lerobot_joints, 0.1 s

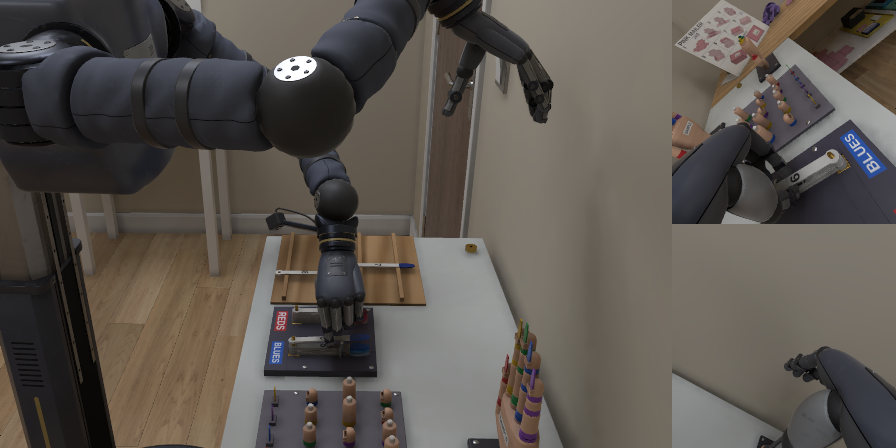R joints 93 21 -70 90 -122 95 -119, 608 -50 425, 0 0 -100, 100 0 0, 96, tips 15 -12 123, 21 106 124, 4 106 125, -13 107 122, -28 104 102. L joints 46 27 -83 101 60 -42 -19, 388 -52 41, 3 -9 -100, -7 99 -9, 2, tips 16 -34 124, 16 -59 125, 6 -44 71, -10 -41 63, -22 -40 57. Torso joints 771. Camera 449 -951 699, -5 89 -45, 100 6 0
{"right_j1.pos": 92.8, "right_j2.pos": 21.5, "right_j3.pos": -69.7, "right_j4.pos": 89.9, "right_j5.pos": -121.7, "right_j6.pos": 95.3, "right_j7.pos": -118.8, "right_grip.pos": 100, "right_thumb_x.pos": 15.0, "right_thumb_y.pos": -12.0, "right_thumb_z.pos": 123.1, "right_index_x.pos": 21.1, "right_index_y.pos": 105.6, "right_index_z.pos": 124.2, "right_middle_x.pos": 4.0, "right_middle_y.pos": 106.3, "right_middle_z.pos": 125.3, "right_ring_x.pos": -12.5, "right_ring_y.pos": 106.7, "right_ring_z.pos": 121.6, "right_little_x.pos": -28.1, "right_little_y.pos": 104.3, "right_little_z.pos": 102.2, "left_j1.pos": 45.7, "left_j2.pos": 27.4, "left_j3.pos": -83.4, "left_j4.pos": 100.7, "left_j5.pos": 59.7, "left_j6.pos": -42.2, "left_j7.pos": -18.5, "left_grip.pos": 2, "left_thumb_x.pos": 15.8, "left_thumb_y.pos": -34.1, "left_thumb_z.pos": 124.1, "left_index_x.pos": 15.7, "left_index_y.pos": -58.8, "left_index_z.pos": 125.0, "left_middle_x.pos": 6.3, "left_middle_y.pos": -43.9, "left_middle_z.pos": 71.4, "left_ring_x.pos": -9.6, "left_ring_y.pos": -40.8, "left_ring_z.pos": 63.0, "left_little_x.pos": -21.6, "left_little_y.pos": -39.8, "left_little_z.pos": 57.1, "t1.pos": 770.7}

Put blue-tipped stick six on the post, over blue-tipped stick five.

{"right_j1.pos": 92.8, "right_j2.pos": 21.5, "right_j3.pos": -69.8, "right_j4.pos": 89.9, "right_j5.pos": -121.7, "right_j6.pos": 95.3, "right_j7.pos": -118.8, "right_grip.pos": 100, "right_thumb_x.pos": 14.9, "right_thumb_y.pos": -12.0, "right_thumb_z.pos": 123.1, "right_index_x.pos": 21.1, "right_index_y.pos": 105.6, "right_index_z.pos": 124.2, "right_middle_x.pos": 3.9, "right_middle_y.pos": 106.3, "right_middle_z.pos": 125.3, "right_ring_x.pos": -12.6, "right_ring_y.pos": 106.7, "right_ring_z.pos": 121.6, "right_little_x.pos": -28.2, "right_little_y.pos": 104.3, "right_little_z.pos": 102.2, "left_j1.pos": 45.9, "left_j2.pos": 27.0, "left_j3.pos": -83.6, "left_j4.pos": 99.4, "left_j5.pos": 61.5, "left_j6.pos": -42.0, "left_j7.pos": -19.7, "left_grip.pos": 0, "left_thumb_x.pos": 16.2, "left_thumb_y.pos": -35.6, "left_thumb_z.pos": 123.8, "left_index_x.pos": 15.8, "left_index_y.pos": -57.3, "left_index_z.pos": 124.6, "left_middle_x.pos": 6.3, "left_middle_y.pos": -43.7, "left_middle_z.pos": 71.1, "left_ring_x.pos": -9.6, "left_ring_y.pos": -40.8, "left_ring_z.pos": 62.9, "left_little_x.pos": -21.4, "left_little_y.pos": -39.9, "left_little_z.pos": 57.0, "t1.pos": 770.7}
